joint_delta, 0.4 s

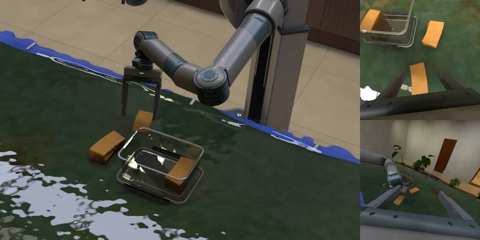R joints 50 20 -21 114 -99 75 -18, 616 7 1101, 24 93 -29, 97 -23 7, 128. L joints 70 45 -84 119 -125 109 134, 562 314 797, 20 41 -89, 90 -43 0, 99. Torso joints 631. Camera 968 1912 2137, -25 -73 -64, -95 29 5

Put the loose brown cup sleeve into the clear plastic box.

R500500500500500500500500 L498498496503499499507492
